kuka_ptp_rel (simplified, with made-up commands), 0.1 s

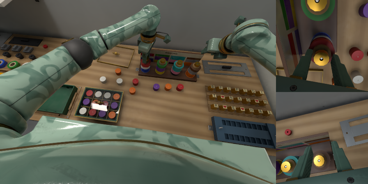R joints 59 52 -58 108 70 -89 -105, 567 -273 177, 57 1 -82, 1 -100 -1, 37. L joints 71 3 -66 61 96 -117 163, 549 24 113, 0 0 -100, -96 29 0, 37. Torso joints 354. Base. Camera 122 8 568, 43 6 -90, 14 -99 0

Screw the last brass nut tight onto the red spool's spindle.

L: PTP_REL {A1 0.00, A2 -0.06, A3 0.01, A4 -0.16, A5 -0.05, A6 0.06, A7 -0.02}
L: GRIP(20.4)
